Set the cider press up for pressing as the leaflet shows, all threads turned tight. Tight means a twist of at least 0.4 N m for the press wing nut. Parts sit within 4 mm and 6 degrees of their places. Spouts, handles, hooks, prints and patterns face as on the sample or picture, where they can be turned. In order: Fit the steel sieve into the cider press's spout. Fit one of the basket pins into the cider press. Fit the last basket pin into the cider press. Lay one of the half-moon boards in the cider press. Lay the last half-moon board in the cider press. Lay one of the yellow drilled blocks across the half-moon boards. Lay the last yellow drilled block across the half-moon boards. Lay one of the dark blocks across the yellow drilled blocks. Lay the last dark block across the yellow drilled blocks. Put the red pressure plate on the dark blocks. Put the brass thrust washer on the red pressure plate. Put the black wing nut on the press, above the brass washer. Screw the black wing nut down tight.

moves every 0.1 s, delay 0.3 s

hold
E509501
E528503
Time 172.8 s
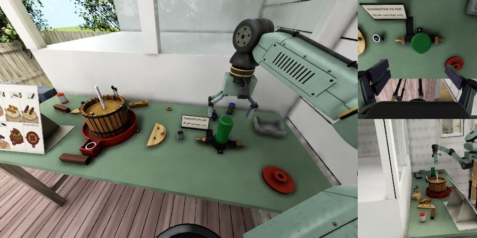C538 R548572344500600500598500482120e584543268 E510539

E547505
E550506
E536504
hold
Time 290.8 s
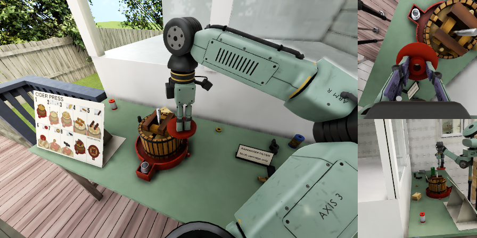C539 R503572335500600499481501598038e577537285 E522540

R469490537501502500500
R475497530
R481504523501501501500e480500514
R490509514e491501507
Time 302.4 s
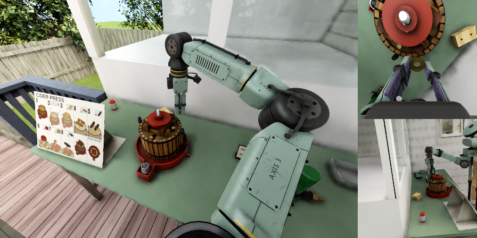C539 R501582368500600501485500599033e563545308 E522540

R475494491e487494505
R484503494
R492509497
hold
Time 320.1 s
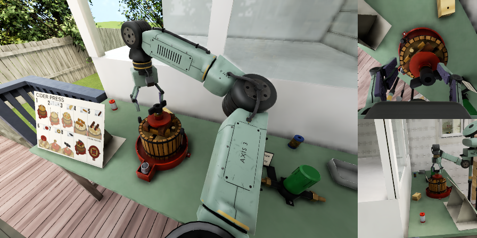C539 R474576364500600500590500544092e546543318 E522540

R479501465499492500500e496496501
R469501476499492500500e483494508
R462501491499491500500e472495515
R463501507499491500500e468499518
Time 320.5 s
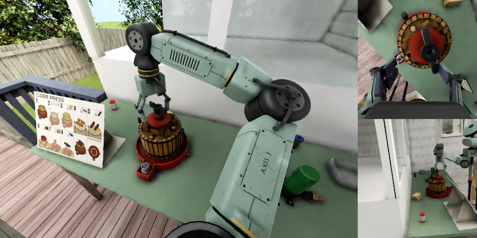C539 R479576348500600501583499556092e557543311 E522540

R472501523500491500500e470502517
R484500533500491500500e476505514
R501500537500492501500e490508508
R516501535500491501500e501509504
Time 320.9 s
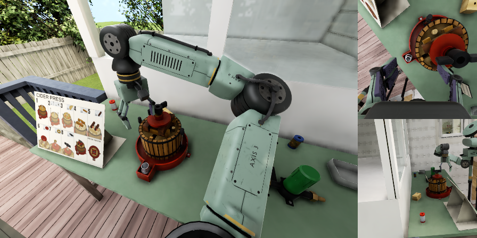C539 R465576343501600500576500566092e547541316 E522540

R531501525501491500500e516509497
R540501513501491500500e527508491
R543500496501492500500e534507486
R541500482500492500500e537507482
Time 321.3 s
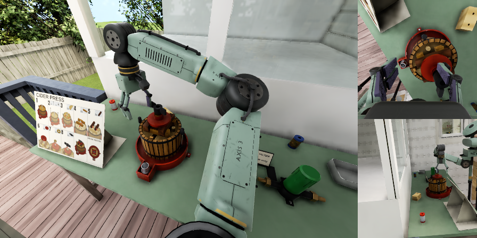C539 R464576358500600499566500575092e541544321 E522540

R530500469500491499500e533505481
R516501461500491499500e526504483
R499501458500491500500e514501490
R485501463499492500500e500498499
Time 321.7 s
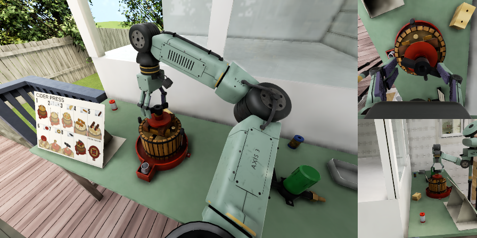C539 R483577356500600500555500584092e558548313 E522540

R472501475499492500500e485495509
R464500488499491500500e475494515
R465500505499491500500
R470501519499491500500
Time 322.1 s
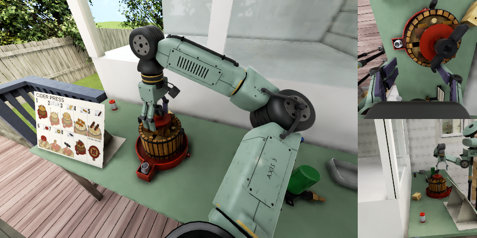C539 R482577341500600501545499589092e561548310 E522540

R482501532500492500500
R496501538500492500500
R513501537500491500500e499504502
R527501531501491500500e512500494
